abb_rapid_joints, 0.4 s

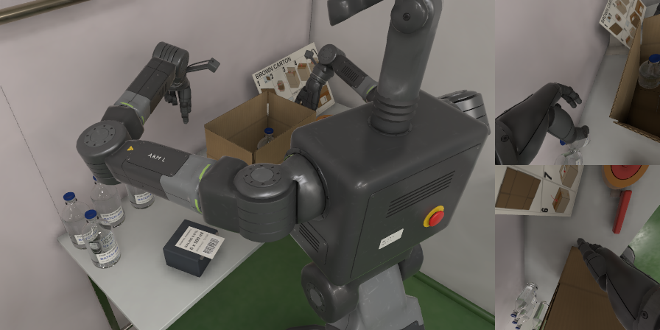R joints 54 27 -24 53 72 -96 99, 586 -216 981, 5 96 -29, -1 -29 -96, 28, tips 55 104 74, 26 140 101, 4 154 102, -18 145 97, -40 123 85. L joints 85 35 -76 85 70 -72 28, 577 137 1085, -9 5 -100, -92 38 10, 47, tips 15 -16 124, 24 -78 125, 7 -77 125, -10 -40 66, -22 -39 59. Torso joints 378. Base. Camera -367 460 1705, 67 -37 -64, -49 -87 -2
T_ROB_R: MoveAbsJ [54.0,27.1,-24.3,53.0,72.1,-96.0,99.4], vmax, fine, tool0;
T_ROB_R: g_MoveTo 28.3;
T_ROB_R: Set_thumb [55.5,103.8,74.2];
T_ROB_R: Set_index [26.3,140.4,100.8];
T_ROB_R: Set_middle [4.0,153.6,101.6];
T_ROB_R: Set_ring [-17.6,145.2,97.1];
T_ROB_R: Set_little [-39.5,122.8,85.3];
T_ROB_L: MoveAbsJ [84.7,34.6,-76.1,84.7,69.6,-72.4,27.6], vmax, fine, tool0;
T_ROB_L: g_MoveTo 47.0;
T_ROB_L: Set_thumb [15.2,-15.7,124.3];
T_ROB_L: Set_index [24.3,-78.0,125.0];
T_ROB_L: Set_middle [6.5,-77.3,125.5];
T_ROB_L: Set_ring [-9.7,-40.3,65.7];
T_ROB_L: Set_little [-21.6,-39.3,59.4];
Set_torso [378.4];
Set_base [0.0,0.0,0.0];

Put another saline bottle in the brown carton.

T_ROB_R: MoveAbsJ [54.0,27.1,-24.3,53.1,72.1,-96.0,99.5], vmax, fine, tool0;
T_ROB_R: Set_thumb [55.1,104.2,73.9];
T_ROB_R: Set_index [26.5,143.1,97.2];
T_ROB_R: Set_ring [-17.5,145.2,97.2];
T_ROB_R: Set_little [-39.5,122.9,85.2];
T_ROB_L: MoveAbsJ [80.7,39.9,-76.6,70.8,73.2,-63.2,2.7], vmax, fine, tool0;
T_ROB_L: Set_thumb [15.4,-14.9,124.1];
T_ROB_L: Set_middle [6.6,-77.3,125.4];
T_ROB_L: Set_ring [-9.8,-40.1,65.2];
T_ROB_L: Set_little [-21.4,-38.9,59.4];
Set_torso [377.6];
Set_base [0.1,0.0,0.0];
